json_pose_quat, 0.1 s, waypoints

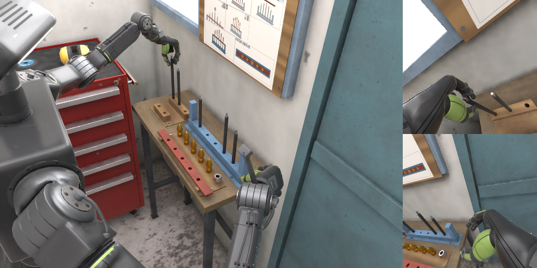R 522 -129 185, 8 76 -64, 99 -10 1, 46, tips 15 16 124, 24 77 125, 6 77 125, -10 40 66, -21 39 59. L 601 557 215, 6 1 -100, -98 -20 -6, 12, tips 15 -33 124, 24 -60 126, 6 -60 125, -10 -40 66, -22 -39 59. Base. Camera 78 -614 818, 39 69 -61, 87 -49 1
{"right": {"position": [0.522, -0.129, 0.185], "rotation": [0.283, -0.671, -0.608, -0.317], "gripper": 0.046, "thumb": [0.015, 0.016, 0.124], "index": [0.024, 0.077, 0.125], "middle": [0.006, 0.077, 0.125], "ring": [-0.010, 0.040, 0.066], "little": [-0.021, 0.039, 0.059]}, "left": {"position": [0.601, 0.557, 0.215], "rotation": [0.024, -0.774, 0.632, -0.020], "gripper": 0.012, "thumb": [0.015, -0.033, 0.124], "index": [0.024, -0.060, 0.126], "middle": [0.006, -0.060, 0.125], "ring": [-0.010, -0.040, 0.066], "little": [-0.022, -0.039, 0.059]}, "base": [0.000, 0.000, 0.000]}

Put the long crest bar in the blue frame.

{"right": {"position": [0.522, -0.130, 0.185], "gripper": 0.045, "little": [-0.021, 0.039, 0.060]}, "left": {"rotation": [0.024, -0.776, 0.630, -0.019], "gripper": 0.000, "thumb": [0.015, -0.039, 0.124], "index": [0.024, -0.052, 0.126], "middle": [0.006, -0.054, 0.125], "ring": [-0.010, -0.041, 0.066], "little": [-0.021, -0.038, 0.058]}, "base": [0.000, 0.000, -0.001]}
